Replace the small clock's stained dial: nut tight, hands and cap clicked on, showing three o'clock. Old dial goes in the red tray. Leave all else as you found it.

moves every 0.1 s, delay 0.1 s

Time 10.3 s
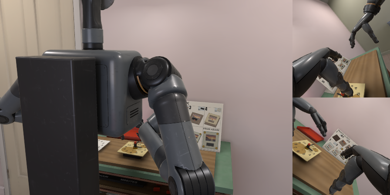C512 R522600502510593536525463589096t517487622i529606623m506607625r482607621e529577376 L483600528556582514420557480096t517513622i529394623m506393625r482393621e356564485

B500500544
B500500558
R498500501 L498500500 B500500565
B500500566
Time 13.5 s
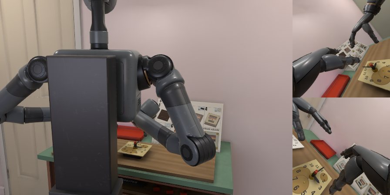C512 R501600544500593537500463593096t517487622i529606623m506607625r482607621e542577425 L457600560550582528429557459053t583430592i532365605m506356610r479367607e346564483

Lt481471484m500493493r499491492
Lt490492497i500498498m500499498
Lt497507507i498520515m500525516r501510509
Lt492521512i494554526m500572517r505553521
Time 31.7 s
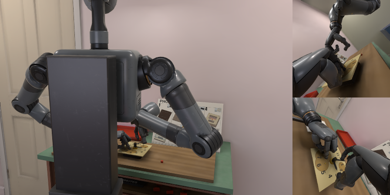C512 R492620546502600501466500594020t517520608i526571610m506544575r487540567e552582455 L477631547569572505428569493000t523456581i523453624m506456575r487460567e361563519

R490511511t500507500i499495500
R497515505t500497499i500498499m500500499
R499514502t500495500i500498500m500501500
R499509502t500499500m500500501
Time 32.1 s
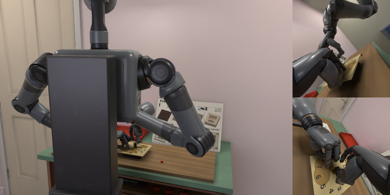C512 R488625550501600499464501593013t517525607i526565609m506544575r487540567e550584457 L477631547569572505428569493000t523456581i523453624m506456575r487460567e361563519

R500505502t500503500i500499500m500500501
Rt500504500
Rt500501499i500498499m500500499
Rt501503499i500495498m500500497r500500498
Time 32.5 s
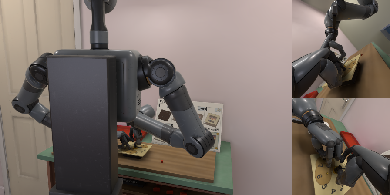C512 R488626550501600500464501593011t517527608i526564609m506544575r487540567e550584457 L477631547569572505428569494000t523456581i523453624m506456575r487460567e361563519

Rt500499500i500499500m500500499r500499500
Rt500503500i500498500m500500499r500500499
Rt499501501i500503501m500500502r500500501
Rm500500501
R500504501m500500501
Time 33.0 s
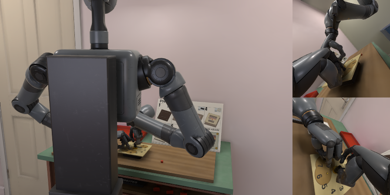C512 R488626550501600500464501593008t517529608i525563609m506544575r487540566e550584457 L477631547569572505428569494000t523456581i523453624m506456575r487460567e361563519

R500510500
R500511499
R500507500
Li498527483
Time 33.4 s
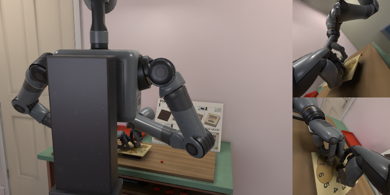C512 R489629550501600500464501593008t517529608i526564609m506544575r487540567e550584456 L477631547569572505428569494000t523456581i523453624m506456575r487460567e361563519

Rt501500500
hold
Rt500505500i499495500
hold
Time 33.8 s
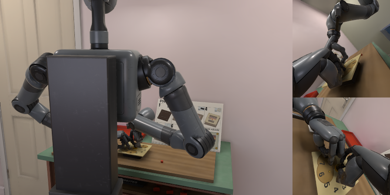C512 R489630549501600500464501593007t517530608i525563609m506544575r487540567e550584456 L477631547569572505428569493000t523456581i523453624m506456575r487460567e361563519

Ri500495500
Rt500497500i499495500
Rt501499499i500498499
Rt502505497i500495497m500500498r500500498
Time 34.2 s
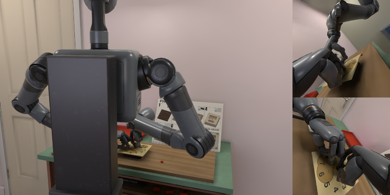C512 R489630550501600500464501593004t517530608i525558609m506544575r487540567e550584456 L477631547569572505428569493000t523456581i523453624m506456575r487460567e361563519

Rt502511495i500491494m500500497r500500497
Rt501511495i499490494m500500497r500500497
Rt501512496i499488494m500500497r500500497
R499498502m500500497r500500497
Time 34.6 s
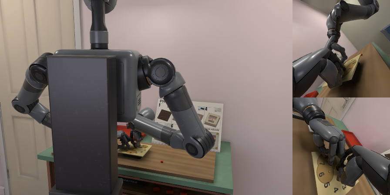C512 R489630550501600500464501593002t517532607i525558609m506544571r487540563e550584456 L477631547569572505428569493000t523456581i523453624m506456575r487460567e361563519

Rm500500497r500500497
R500497502t502511494i499488492m500500497r500500497 Li498528483
R500496501
Rm500500497r500501497
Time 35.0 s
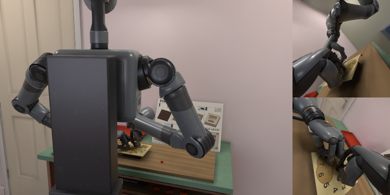C512 R489628550501600500464500593001t516533608i525557609m506544568r487540559e550584456 L477631547569572505428569493000t523456581i523453624m506456575r487460567e361563519

R499499501
R499498501i499489493m500500497
R499498501m500501498r500501499
R500498501
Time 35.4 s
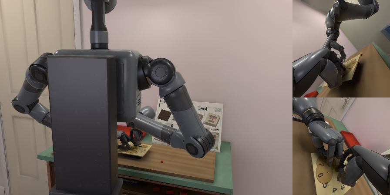C512 R489627550501600500464501593002t516532608i525557609m506544564r487542557e550584456 L477631547569572505428569493000t523456581i523453624m506456575r487460567e361563519

R500498501
R499498502
R500499502
hold
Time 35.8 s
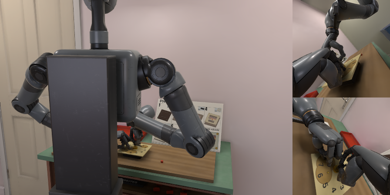C512 R489626550501600500464501593002t516532608i525557609m506545564r487542557e550584456 L477631547569572505428569494000t523456581i523453624m506456575r487460567e361563519

hold
hold
R499491501t502510495i499490494r500501500
R502484500t502509496i499491495
R518488492500499500500i499492495
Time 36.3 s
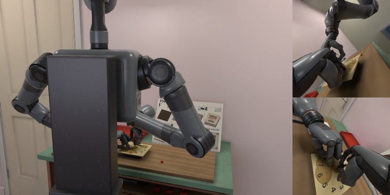C512 R489624549501600500464500593002t516532608i525557609m506545564r486543557e551583456 L477631547569572505428569493000t523456581i523453624m506456575r487460567e361563519

R535497481500497500500t502508497
R547504473500496500500i499493496
R554508469500496500500t502507497
R557510468499496499500
